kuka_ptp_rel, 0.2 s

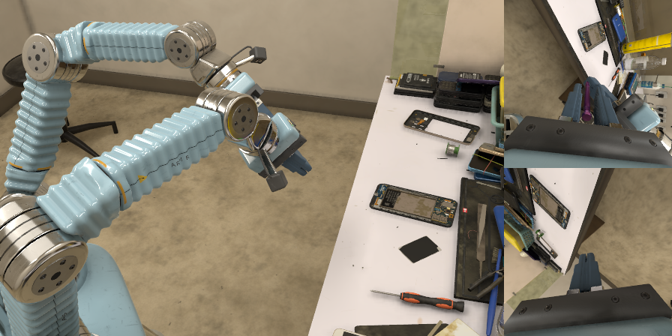R joints -13 1 7 97 -28 50 -60, 543 -175 100, 63 13 -76, -77 14 -62, 1. L joints -14 25 36 79 -20 48 -127, 524 -125 138, 41 -64 -66, -8 -74 67, 24. Torso joints 236. Camera 166 -832 695, 31 72 -62, 90 -44 -6

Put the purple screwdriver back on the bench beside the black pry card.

R: GRIP(0.0)
L: PTP_REL {A1 2.32, A2 -3.55, A3 1.54, A4 -0.02, A5 2.70, A6 3.12, A7 -1.79}
